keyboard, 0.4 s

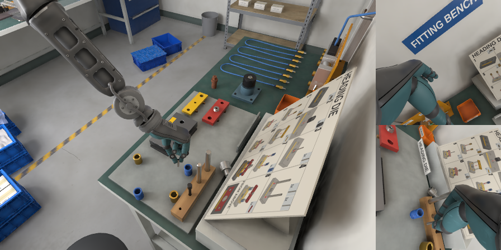R -45 540 361, 3 94 -34, 99 1 13, 0, tips 15 39 124, 16 55 126, 6 45 63, -10 43 55. L 320 161 683, 0 100 0, -83 0 56, 96, tips 15 12 123, 21 -106 124, 4 -106 125, -13 -107 122. Camera 658, -2 74 67, 100 3 0

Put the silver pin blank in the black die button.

R> a5 f9 w92 q10
